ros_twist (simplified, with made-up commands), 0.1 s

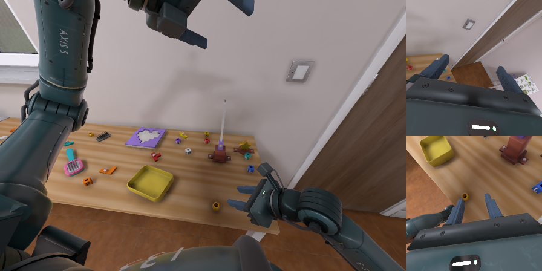R 353 -16 88, 33 65 -69, 90 -43 2, 46. L 437 84 503, 67 -66 -35, -51 -74 43, 110. Base. Head 16 38. Camera 113 24 497, 76 22 -61, 28 -96 0

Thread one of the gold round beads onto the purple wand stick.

right_twist: {linear: {x: -0.033, y: 0.108, z: -0.088}, angular: {x: -0.07, y: 0.10, z: 0.13}}
right_gripper: {position: 0.046}
left_twist: {linear: {x: 0.000, y: 0.000, z: 0.000}, angular: {x: 0.00, y: 0.00, z: 0.00}}
left_gripper: {position: 0.110}
cmd_vel: {linear: {x: 0.000, y: 0.000}, angular: {z: 0.00}}
head: {pan: 0.00, tilt: 0.00}
